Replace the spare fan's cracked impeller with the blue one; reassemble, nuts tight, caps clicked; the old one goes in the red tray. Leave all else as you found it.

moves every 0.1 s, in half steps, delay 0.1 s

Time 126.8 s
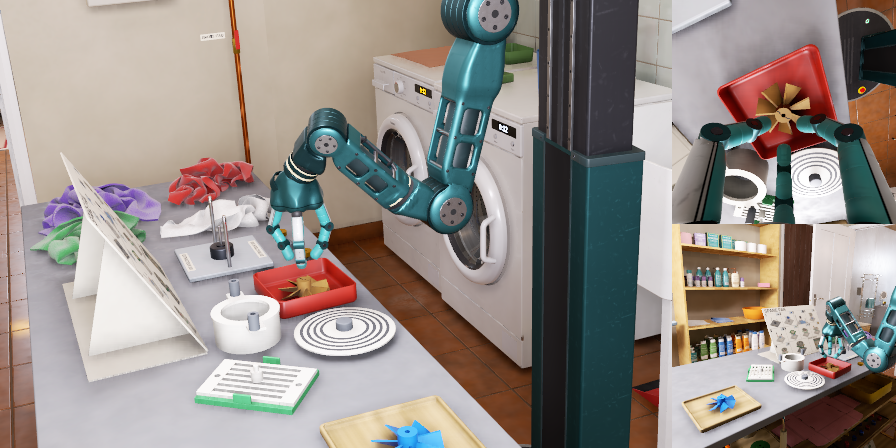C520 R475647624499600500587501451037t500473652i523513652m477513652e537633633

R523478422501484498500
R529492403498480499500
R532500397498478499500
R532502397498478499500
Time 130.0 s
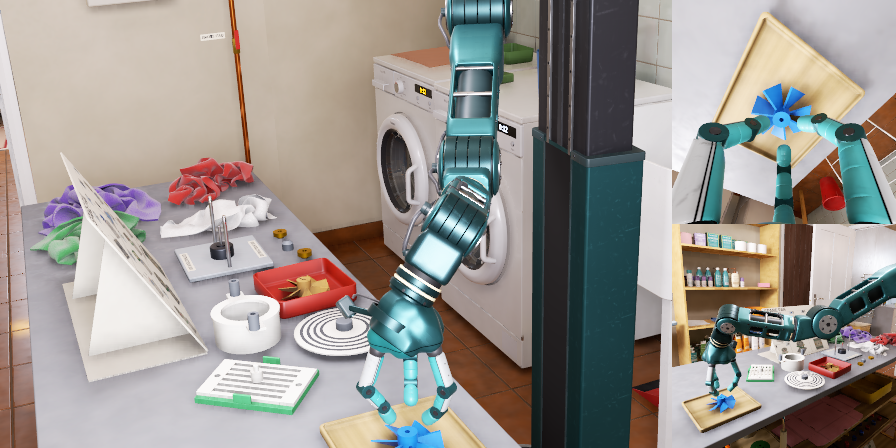C520 R513654499500600500592500539038t500472652i523513652m477513652e543598570

hold
hold
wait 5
R497508500
R496518499
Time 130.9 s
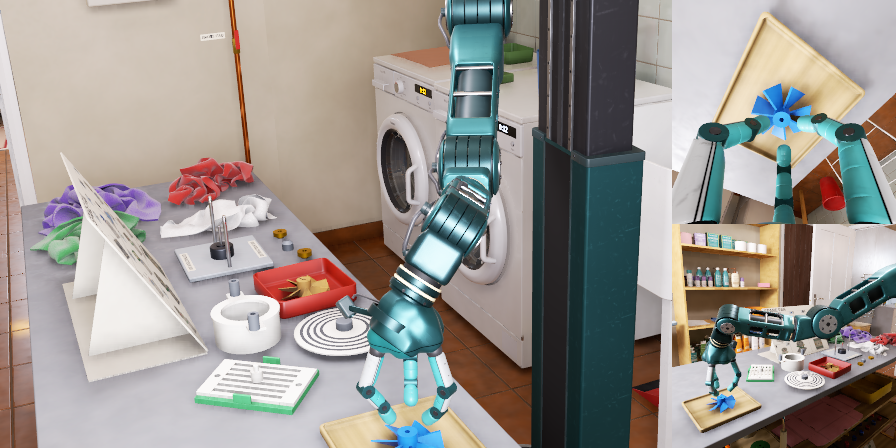C520 R513654499500600500592500539038t500472652i523513652m477513652e543597570

R496528499
R496534499t500501500i499499500m502499500
R497528500t500507500i494496500m507496500
R499518502t500511500i491495500m510494500
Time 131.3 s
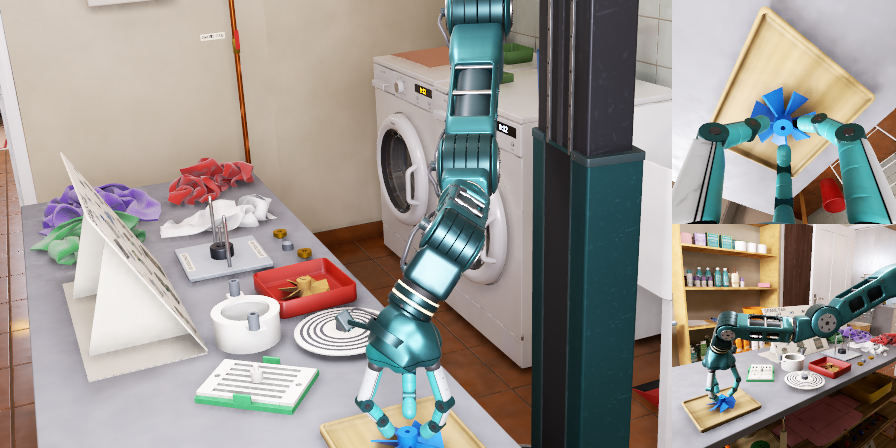C520 R512660499500600501592500539037t500473652i523513652m477513652e542596570

Rt500511500i490494500m510494500
R500502500t500506501i496498501m505497500
Rt500501499i498499498m503498498
Rt500506496i491495494m510494494
